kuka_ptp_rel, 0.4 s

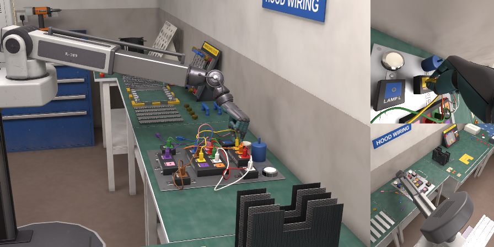R joints 16 80 254 -30 -53 27, 809 -287 69, -18 -20 -96, 82 -58 -3, 0, tips 16 43 123, 15 66 123, 6 33 71, -8 28 64, -17 31 56. Torso joints 698. Base. Camera 382 -1828 678, 14 93 -33, 99 -15 0

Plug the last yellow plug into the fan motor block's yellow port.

PTP_REL {A1 3.05, A2 -0.15, A3 -15.5, A4 12.34, A5 5.99, A6 -3.69}
